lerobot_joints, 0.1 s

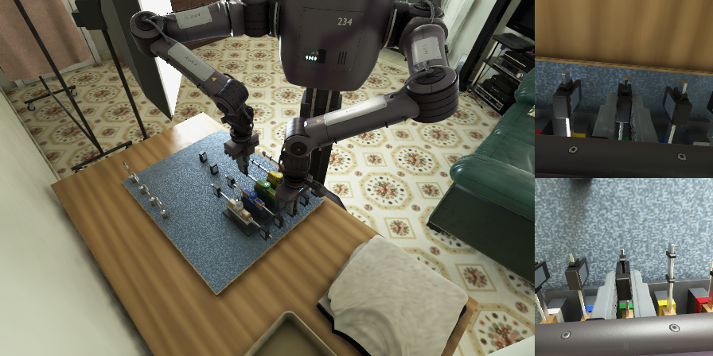R joints 86 61 -117 131 -69 -21 99, 290 -222 863, -2 -1 -100, -85 53 1, 14. L joints 86 4 -115 87 -65 -3 51, 412 -27 835, 0 0 -100, 85 -53 0, 14. Torso joints 772. Base. Camera 958 25 1542, -67 -16 -73, -24 97 0
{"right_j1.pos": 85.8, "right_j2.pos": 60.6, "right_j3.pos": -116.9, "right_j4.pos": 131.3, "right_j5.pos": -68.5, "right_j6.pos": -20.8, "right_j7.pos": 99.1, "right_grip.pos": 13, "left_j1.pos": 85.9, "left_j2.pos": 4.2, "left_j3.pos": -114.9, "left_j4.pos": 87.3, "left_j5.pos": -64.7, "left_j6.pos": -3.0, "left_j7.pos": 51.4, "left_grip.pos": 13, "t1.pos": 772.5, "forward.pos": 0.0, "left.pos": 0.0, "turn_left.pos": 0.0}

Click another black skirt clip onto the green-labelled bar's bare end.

{"right_j1.pos": 85.0, "right_j2.pos": 60.9, "right_j3.pos": -117.2, "right_j4.pos": 130.9, "right_j5.pos": -67.3, "right_j6.pos": -21.8, "right_j7.pos": 98.0, "right_grip.pos": 0, "left_j1.pos": 85.9, "left_j2.pos": 4.2, "left_j3.pos": -114.9, "left_j4.pos": 87.3, "left_j5.pos": -64.7, "left_j6.pos": -3.0, "left_j7.pos": 51.5, "left_grip.pos": 0, "t1.pos": 772.5, "forward.pos": 0.0, "left.pos": 0.0, "turn_left.pos": 0.0}
